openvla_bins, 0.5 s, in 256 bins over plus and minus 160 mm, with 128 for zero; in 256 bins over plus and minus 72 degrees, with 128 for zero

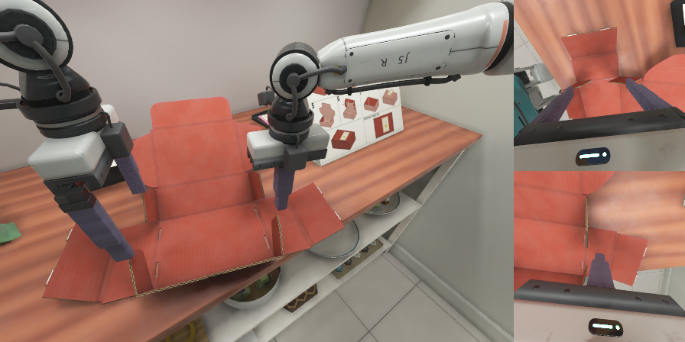R 51 66 445, 0 77 64, 96 -17 20, 0. L -211 74 353, 0 77 64, -26 -61 74, 128. Base. Camera 393, 0 -77 -64

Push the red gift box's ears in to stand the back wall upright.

126 146 140 128 128 128 0 122 110 157 120 129 126 255 128 128 128
